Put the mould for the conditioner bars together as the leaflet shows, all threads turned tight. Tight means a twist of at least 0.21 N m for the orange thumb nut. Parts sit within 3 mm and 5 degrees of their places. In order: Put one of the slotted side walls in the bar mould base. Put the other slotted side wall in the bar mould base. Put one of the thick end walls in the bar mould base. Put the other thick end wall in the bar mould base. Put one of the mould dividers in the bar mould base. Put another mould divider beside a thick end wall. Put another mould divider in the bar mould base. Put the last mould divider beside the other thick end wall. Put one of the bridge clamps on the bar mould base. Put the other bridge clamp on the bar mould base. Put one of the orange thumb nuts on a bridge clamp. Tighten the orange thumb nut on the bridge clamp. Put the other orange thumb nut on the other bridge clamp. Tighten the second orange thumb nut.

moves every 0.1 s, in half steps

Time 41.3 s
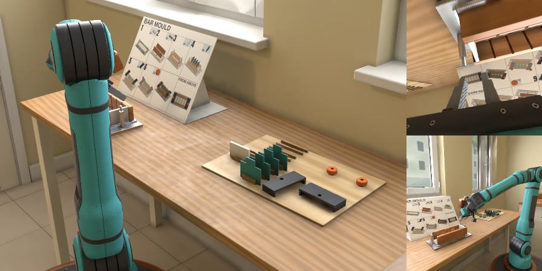C526 R433669666563567538449500586028

R598466431501542498500
R607482424500548500500
R609494421499550497500
R609498420499550497500
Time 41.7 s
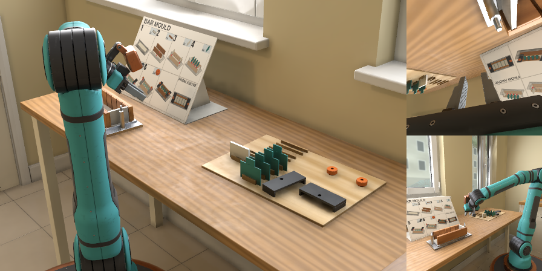C526 R452666653571567520474500597028

R608502420499550497500
R609502420500550498500
R608502419500550498500
R607502418500550498500
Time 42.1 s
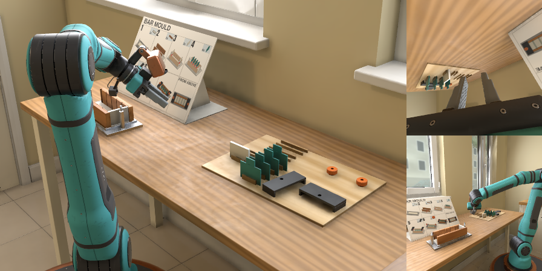C526 R471667640574567498503499600028

R606502418498550498500
R605502421498550498500
R604502420497550496500
R603502422499550496500
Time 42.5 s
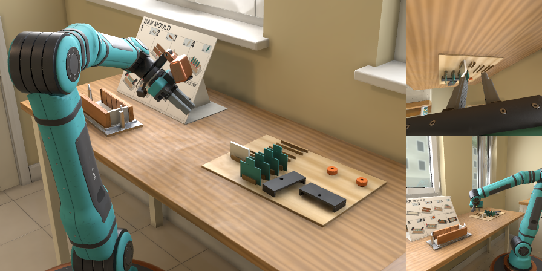C526 R489668626570567476532500595028

R604504421499548496500
R603506422499548498500
R600512422499548498500
R596520426499548498500
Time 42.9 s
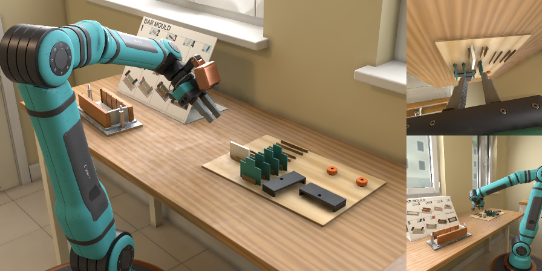C526 R507669613561567457558500581028

R589534432498544497500
R571542445498534497500
R546546465499522499500
R521536482499512499500
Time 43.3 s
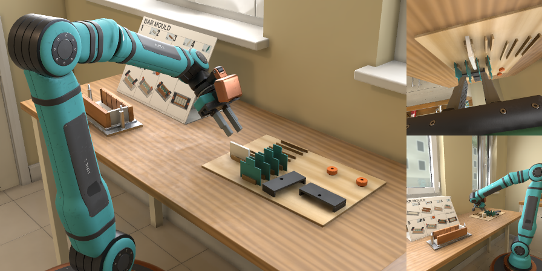C526 R519676604551567446573500569028

R507520493
hold
hold
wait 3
R500500500
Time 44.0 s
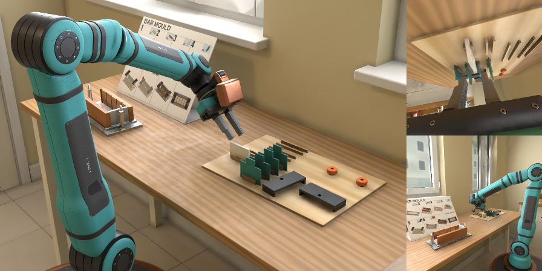C526 R520678604551566445574500568028

hold
hold
hold
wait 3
R505514491
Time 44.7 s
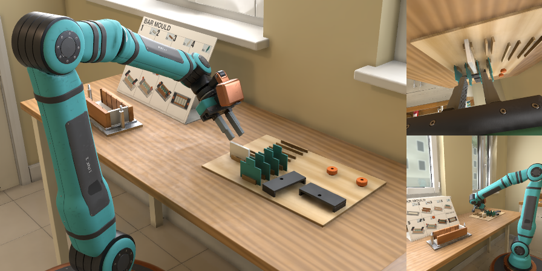C526 R520678604551566445574500568028

R511532483
R515544478
R513542480
R509528487
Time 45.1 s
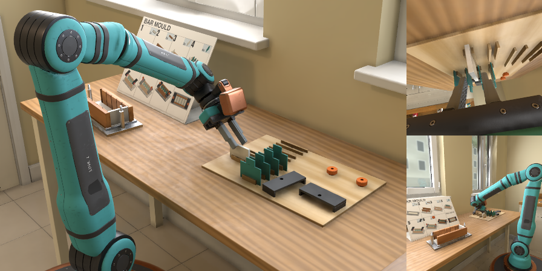C526 R522685601551566445574500568028

hold
R500502497
R499498499500500500472
hold
hold
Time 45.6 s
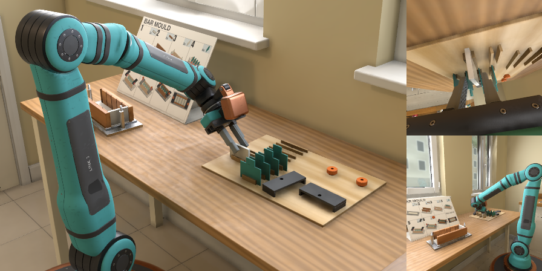C526 R523687600551566445574500568028

hold
hold
hold
hold
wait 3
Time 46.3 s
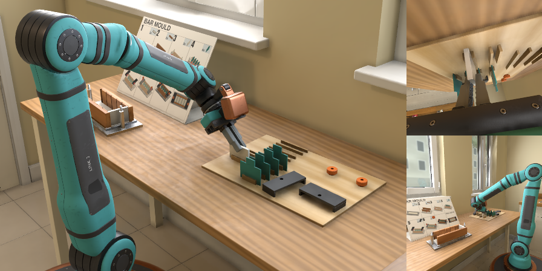C526 R523687600551566445574500568007

R499468499
R497438500500498500500
R488408508500496500500
R475400521500492500500
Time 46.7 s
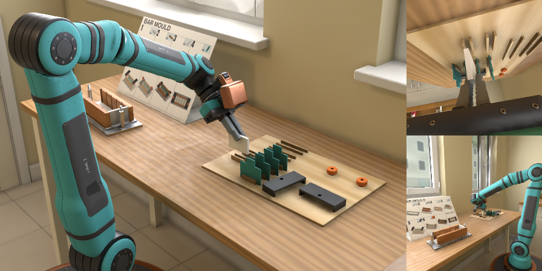C526 R522676601552566445572500569007

R452410543500484500500
R432428562500476500500
R413452577501470501500
R406470584501468501500
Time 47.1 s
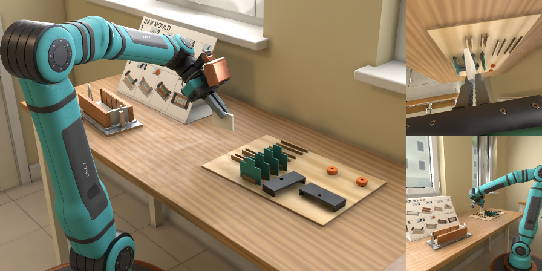C526 R510664612559566453562500579007

R401486587501468502500
R400496590501466502500
R400500592501466502500
R399500592502466503500
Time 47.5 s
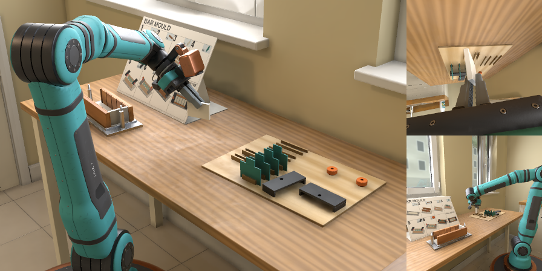C526 R493663628567566466545500589007

R399500591502466504500
R399500590502466504500
R399500591501466502500
R399500593501466502500
